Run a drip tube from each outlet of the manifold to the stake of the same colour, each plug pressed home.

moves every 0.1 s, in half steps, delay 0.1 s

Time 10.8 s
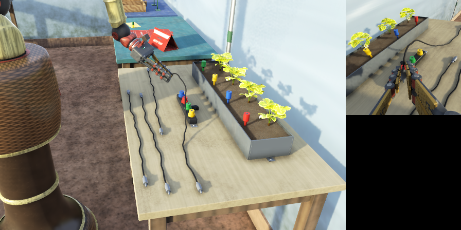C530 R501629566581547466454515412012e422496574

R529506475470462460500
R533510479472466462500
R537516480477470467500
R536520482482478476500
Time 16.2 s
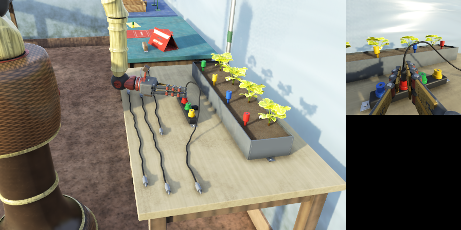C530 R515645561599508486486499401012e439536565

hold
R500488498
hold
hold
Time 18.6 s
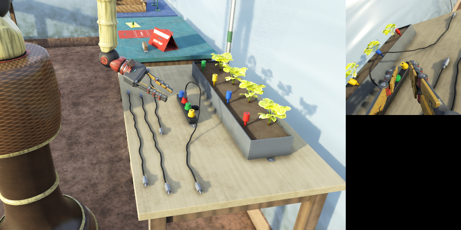C530 R498636536584541465446554435030e431506557

R501486437545544505500
R500488435543544504500
R500490435541546504500
R502488435539548502500
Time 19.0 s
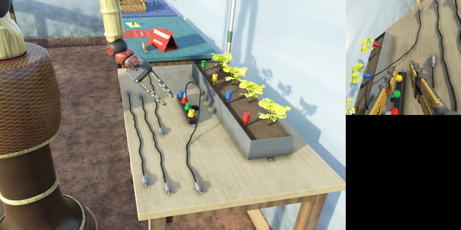C530 R499634520567560456428567482030e429491544

R505488437538548500500
R507490438536548499500
R507492438534550499500
R508492436534550497500
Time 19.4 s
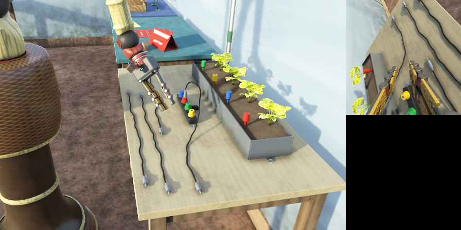C530 R500633508553571453429567522030e428486536

R508492436532552495500
R508492436532552495500
R511494438530552495500
R510494436527554494500
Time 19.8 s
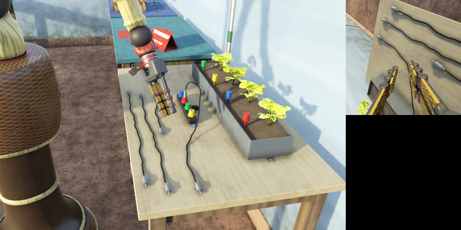C530 R504632492535583456452556567030e431482522

R511498438525556494500
R511498438525556492500
R513498437523556492500
R512500435523556492500
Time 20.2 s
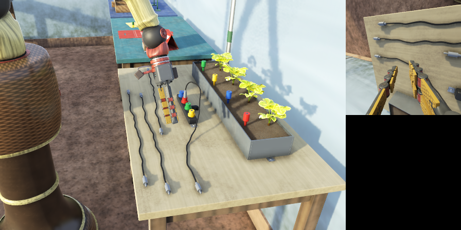C530 R507632479523589460483544588030e434483514

R514502435521556493500
R516504435521556491500
R517504437519556491500
R517506439517558491500
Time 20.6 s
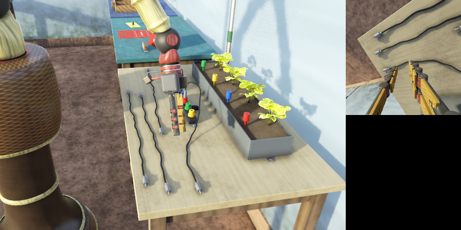C530 R511633465513594468524528593030e437486503

R519510438517558491500
R519514438517558491500
R521518438517558491500
R521522440515558494500
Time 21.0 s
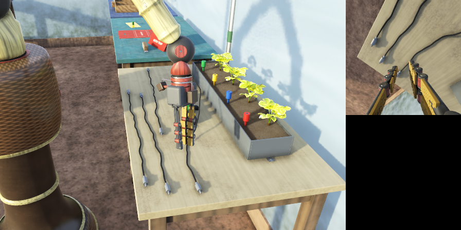C530 R517638449505598479568512572030e441498489

R524528442515556494500
R524534446513556492500
R521538454511550494500
R519540467509540495500
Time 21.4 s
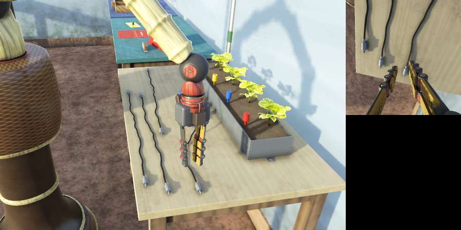C530 R523646438501599488592503539030e445513479

R515538478505526495500
R510532486504516497500
R505522493
R501512496
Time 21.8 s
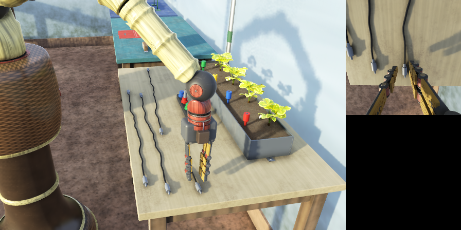C530 R526653434501600492597501526030e446523476

R500502498
hold
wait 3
R496496503
hold
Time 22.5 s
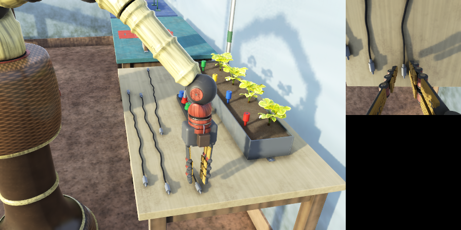C530 R526654433502600492597501526030e447525476

hold
hold
R498498500500502500492
R498502500
R498504500
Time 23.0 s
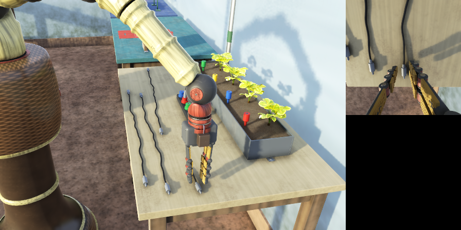C530 R526655434502600492597501525030e447526476

R498504498500500498500
R498504498500502498500
R498504498
R498506500
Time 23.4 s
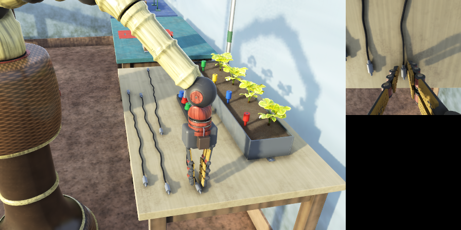C530 R527656433502600492597500525022e447527476

R498506500
R498506500
R496506501
R496506501
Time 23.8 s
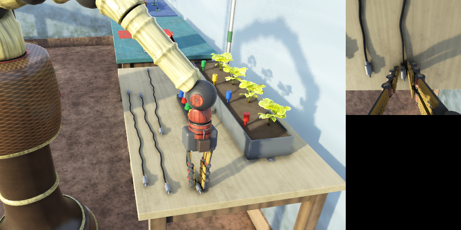C530 R527659433502600492597500524022e447529475

R496496501
hold
hold
hold
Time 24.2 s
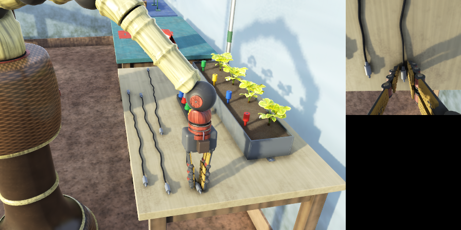C530 R527659433502600492597500524022e447530475

hold
hold
R498496502500500500478
hold
R496496501
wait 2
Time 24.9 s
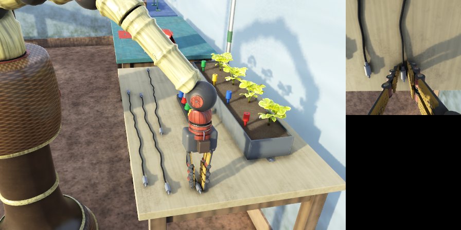C530 R527659433502600492597500524022e447530475

hold
hold
hold
hold
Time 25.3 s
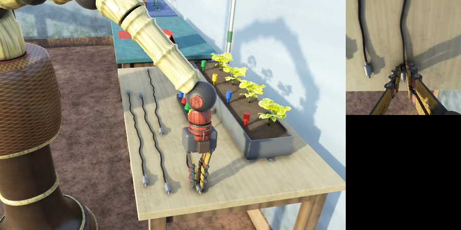C530 R527659433502600492597500524013e447530475

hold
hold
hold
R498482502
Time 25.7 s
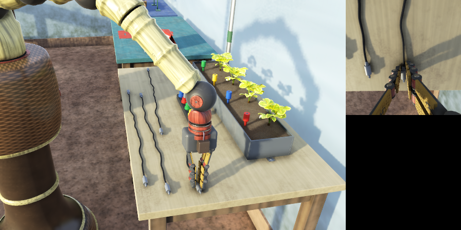C530 R527659433502600492597500524012e447530475

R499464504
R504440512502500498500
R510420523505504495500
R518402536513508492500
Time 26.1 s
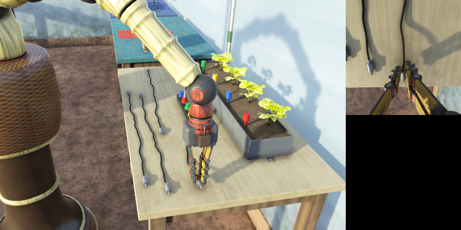C530 R527653434503600492597499524013e446524476

R524392549521512489500
R529392558524516486500
R534398564526518486500
R537404567530520485500
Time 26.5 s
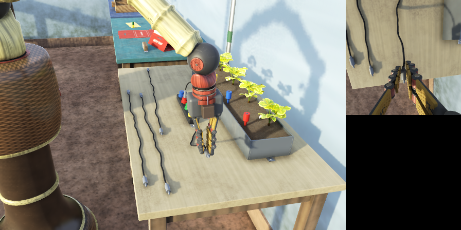C530 R534628446513599506598487513013e442505480

R539408571532520483500
R540412575536522482500
R538418577538526482500
R540426575539528480500
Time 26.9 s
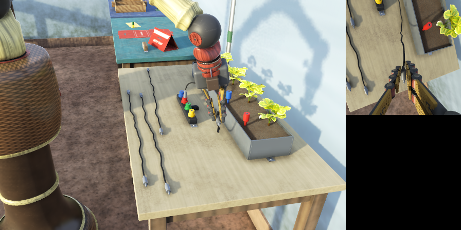C530 R542610462526593525596475492012e438496482

R539434573539530480500
R537448571541532478500
R535460568543534477500
R531472558543536475500
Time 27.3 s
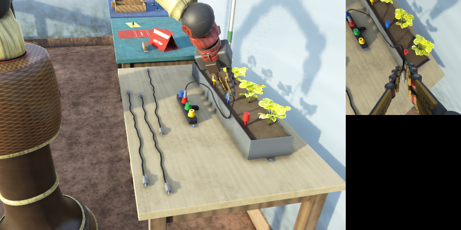C530 R551597477547577542587467462012e435490485

R528484550543538475500
R523498543543538475500
R522508537542538473500
R521520529542538473500
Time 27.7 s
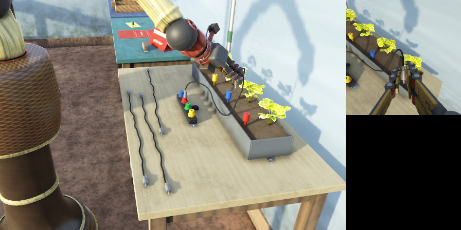C530 R557595487568556547569470434012e434490486

R520532523540538474500
R519546517540538474500
R518558513540538474500
R518564509535532478500
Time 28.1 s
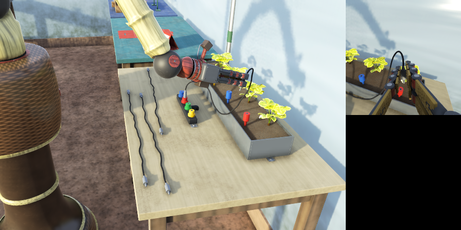C530 R562601492588528538543484411012e439501489

R517564506528524482500
R515554504517516489500
R510542502507508495500
R507524503
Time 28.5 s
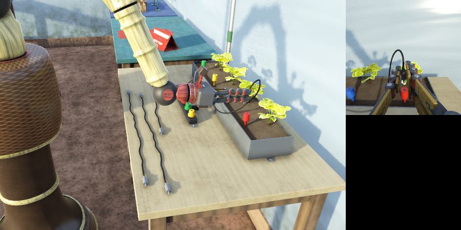C530 R567615494596510525525499403012e446520492

R503514504
R502504502
hold
hold
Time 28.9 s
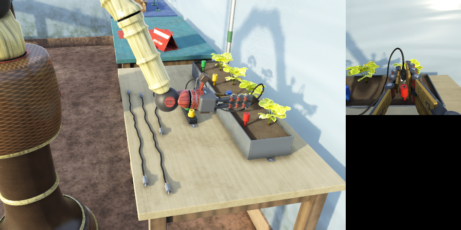C530 R569619494597509524524500403012e448525493

hold
hold
hold
hold
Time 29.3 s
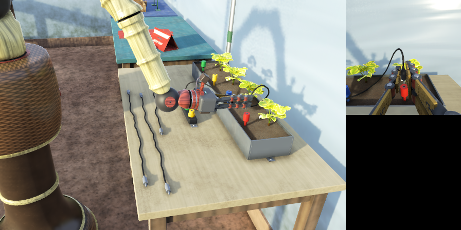C530 R569619494597509524524500403012e448525493

hold
hold
hold
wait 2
R496500501501500496500
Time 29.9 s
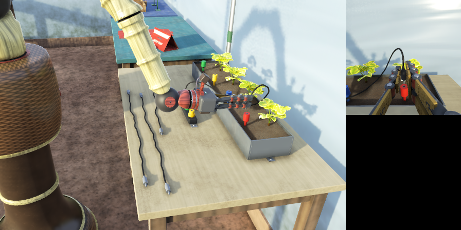C530 R569619494597509524524500403012e448525493

R496504503501500494500
R496506503501500494500
R498502500503500493500
R498506500503500493500
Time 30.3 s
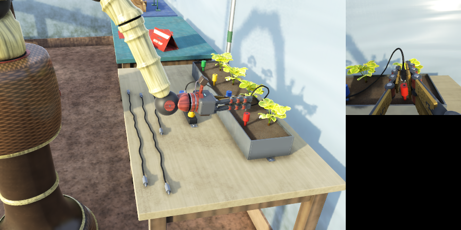C530 R569621494597506524524500403012e448528493

R498506500501500494500
R500504502
R502504502500500498500
R502504502
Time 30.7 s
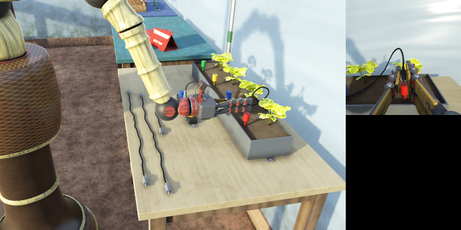C530 R569623494597502524524500403012e449533492

R500506502
R498506500
R496494501
hold
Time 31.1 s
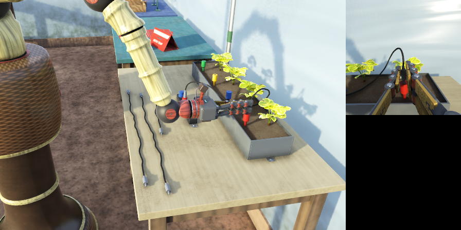C530 R570625494597501524524500403012e450535492

hold
hold
hold
hold
R496498501
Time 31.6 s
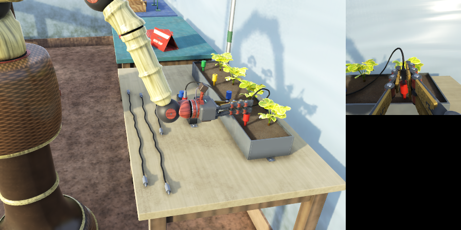C530 R570625494597502524524500403012e449534492

R496504501
R494510501500500502500
R494512503
R494512503
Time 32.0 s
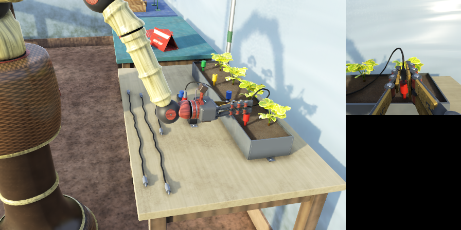C530 R570625494597501524524500403012e450535492

hold
hold
R494520503501500506500
R492528503499500508500
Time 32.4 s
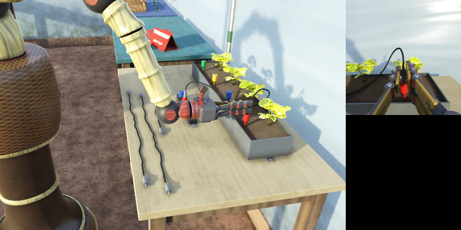C530 R570626494597501524524500403012e450536492

R490536503500500510500
R490544503
R488550504500500512500
R489552506
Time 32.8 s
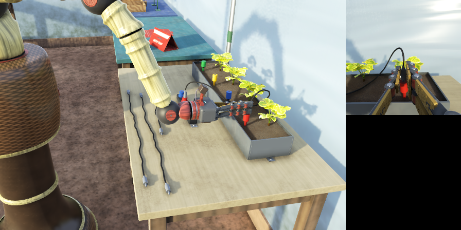C530 R570626494597501525525500403012e450538492

hold
hold
R487552506
R487552506498500514500
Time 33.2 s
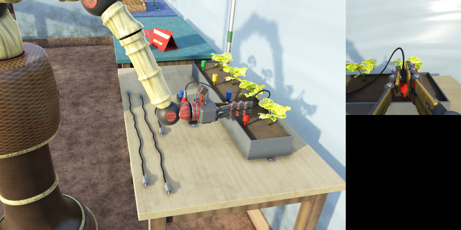C530 R570626494597500525525500403012e450539492

hold
R485554506
R484556504498500516500
R484556504
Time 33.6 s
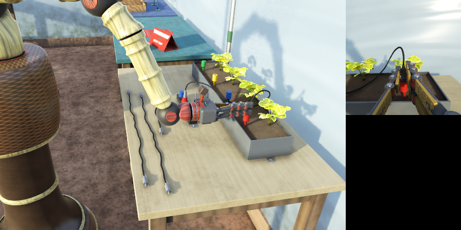C530 R570627494597501525525500403012e450539492

hold
hold
R483556507
R483560507498502516500
hold
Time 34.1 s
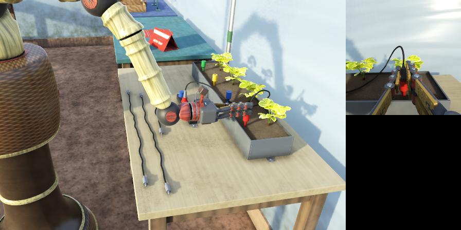C530 R570627494597501525525500403012e450539492

hold
R483566507
R481570507499500518500
hold
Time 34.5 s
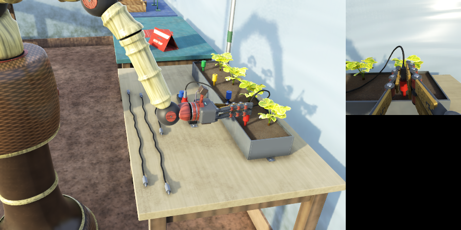C530 R570627494597501524524500403012e450539493

hold
R481574507
R481578507499500520500
hold
hold
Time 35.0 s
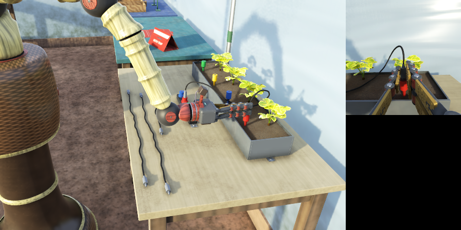C530 R570627494597501524524499403012e450540493

R487554506500500516500
R490530503502500510500
R494512503501500506500
R496496503500500502500
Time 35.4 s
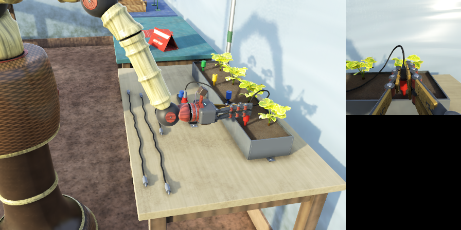C530 R570628494597501524524500403012e450539492

R496492503
hold
R496492503500500500500
hold
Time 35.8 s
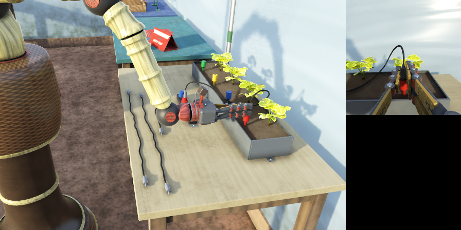C530 R570628494597501524524500403012e450538492

R496492503500500500510
R496494503500500500507
R496496501
hold
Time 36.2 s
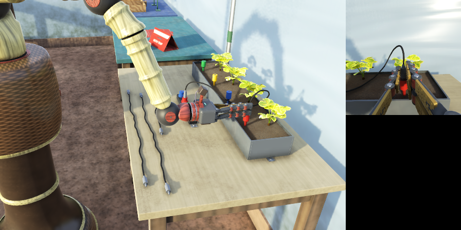C530 R570628494597501524524500403012e450537493

R498494500
R498486500
R498472500
R496464501
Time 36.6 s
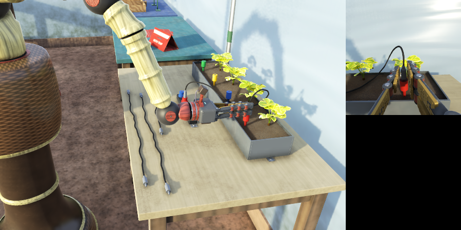C530 R570627494597501524524500403019e450536493

R496466501
R496478501
R498492500
hold
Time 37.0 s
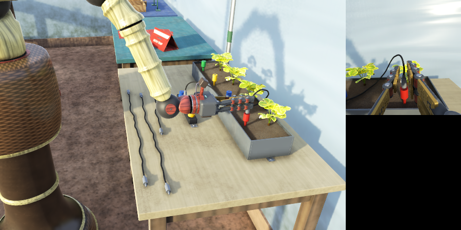C530 R570620494597501524524500403019e449531493

R498496500500500500491
hold
hold
hold
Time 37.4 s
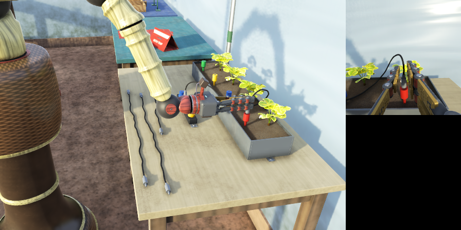C530 R570621494597502524524500403019e449531493

hold
hold
hold
hold
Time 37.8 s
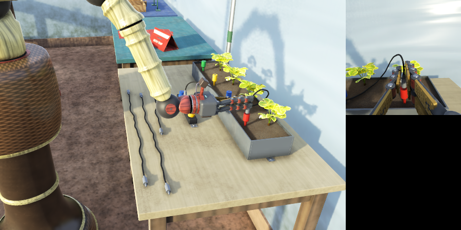C530 R570621494597502524524500403010e449531493

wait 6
R494514501500498502500
R494530503501498504500
R492530501
R492530503
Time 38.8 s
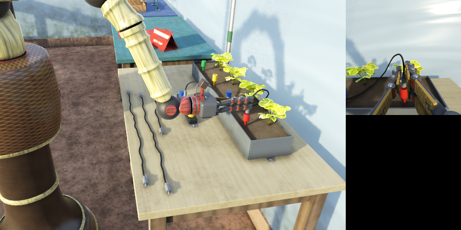C530 R570621494597501525525500403010e449532492

R494528503499500508500
R493528505
R493528505
hold
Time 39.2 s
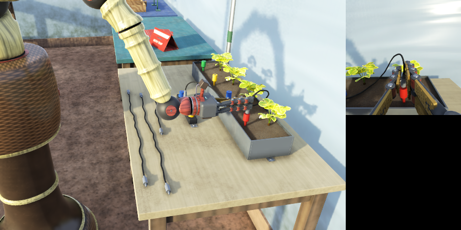C530 R570621494597501525525499403010e449533492

R493530505
R491536505
R491544505500500510500
R491544505500500512500
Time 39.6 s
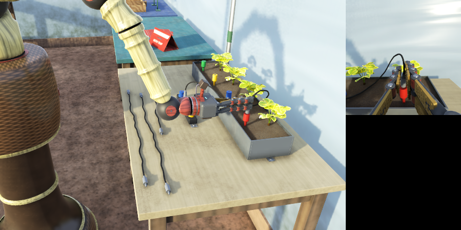C530 R570621494597501525525499403010e449534492

hold
hold
hold
R489550508
R489556508502500514500
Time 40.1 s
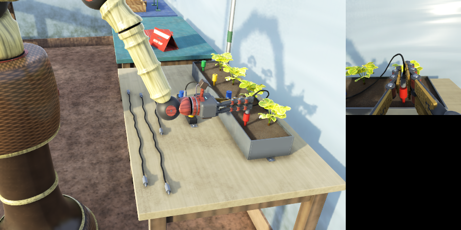C530 R570621494597501524525499403010e449534492

hold
hold
R489562508500500516500
R487566508
